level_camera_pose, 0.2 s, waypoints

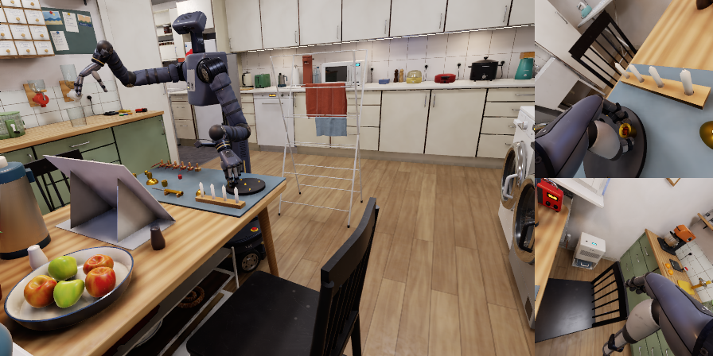R -874 84 1593, 0 100 0, -85 0 -53, 96, tips 15 -12 123, 21 106 124, 4 106 125, -13 107 122, -28 104 102. L -189 471 1222, 1 100 0, -55 0 83, 19, tips 15 -29 124, 24 -63 126, 6 -63 125, -10 -40 64, -21 -39 58. Base. Camera 1270, -3 35 93, 100 7 0
R281521648500600500415500447096t500500500i500500500m500500500r500500500l500500500 L453618556501600500445500583019t500500500i500500500m500500500r500500500l500500500 B500500500

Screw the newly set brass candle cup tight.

R282521648 L453618555500600500489500599004t501486496i499509497m500507497r500500497l501500498
